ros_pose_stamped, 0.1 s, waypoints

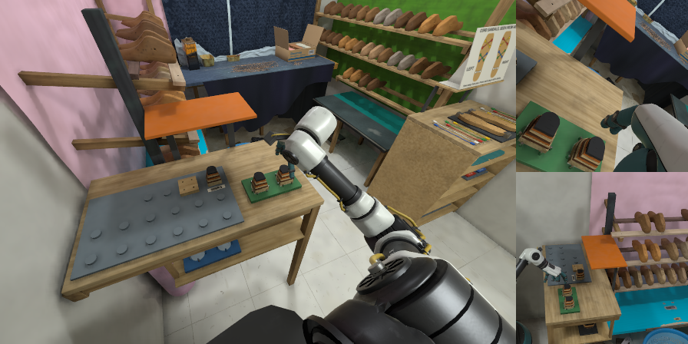R 444 -387 185, 1 0 -100, 96 -29 1, 96, tips 15 -12 123, 24 105 124, 6 106 125, -10 40 66, -21 39 59. Base. Head -31 44. Camera 61 -48 624, 62 -38 -69, -52 -85 0
pose: {position: {x: 0.4439, y: -0.3865, z: 0.1854}, orientation: {x: 0.804, y: 0.594, z: 0.004, w: 0.005}}
gripper: {position: 0.0960}
thumb: {thumb_x: 0.0150, thumb_y: -0.0123, thumb_z: 0.1229}
index: {index_x: 0.0236, index_y: 0.1053, index_z: 0.1244}
middle: {middle_x: 0.0061, middle_y: 0.1065, middle_z: 0.1254}
ring: {ring_x: -0.0096, ring_y: 0.0403, ring_z: 0.0655}
little: {little_x: -0.0213, little_y: 0.0392, little_z: 0.0595}
base: {forward: 0.0000, left: 0.0000, turn_left: 0.000}
head: {pan: -0.549, tilt: 0.760}

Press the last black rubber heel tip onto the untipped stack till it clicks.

pose: {position: {x: 0.4364, y: -0.3796, z: 0.1934}, orientation: {x: 0.808, y: 0.590, z: 0.003, w: 0.001}}
thumb: {thumb_x: 0.0152, thumb_y: -0.0120, thumb_z: 0.1232}
index: {index_x: 0.0235, index_y: 0.1056, index_z: 0.1246}
middle: {middle_x: 0.0060, middle_y: 0.1057, middle_z: 0.1253}
ring: {ring_x: -0.0096, ring_y: 0.0403, ring_z: 0.0651}
little: {little_x: -0.0212, little_y: 0.0392, little_z: 0.0596}
head: {pan: -0.538, tilt: 0.761}
